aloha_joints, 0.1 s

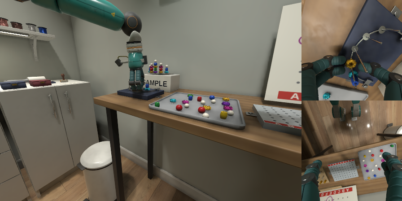R joints 144 40 -70 100 120 -98 6, 370 41 1045, 0 0 -100, 0 100 0, 126, tips 0 -75 146, 12 74 147, -12 74 147. L joints 71 110 -49 115 -83 69 67, 457 433 833, 15 2 -99, 79 60 14, 24, tips 0 21 129, 12 -20 131, -12 -20 131. Torso joints 355. Base. Camera 157 66 923, 67 68 -28, 71 -70 0
[1.238, 1.917, -0.864, 2.006, -1.456, 1.197, 1.175, 0.19, 0.000, 0.021, 0.129, 0.012, -0.020, 0.131, -0.012, -0.020, 0.131, 2.521, 0.701, -1.218, 1.742, 2.098, -1.715, 0.104, 1.00, 0.000, -0.075, 0.146, 0.012, 0.074, 0.147, -0.012, 0.074, 0.147, 0.355, 0.000, 0.000, 0.000]

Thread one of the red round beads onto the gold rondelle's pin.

[1.255, 1.926, -0.844, 2.003, -1.433, 1.228, 1.159, 0.19, 0.000, 0.021, 0.129, 0.012, -0.020, 0.130, -0.012, -0.020, 0.131, 2.521, 0.702, -1.217, 1.743, 2.098, -1.715, 0.104, 1.00, 0.000, -0.075, 0.146, 0.012, 0.074, 0.147, -0.012, 0.074, 0.147, 0.355, 0.000, 0.000, 0.000]
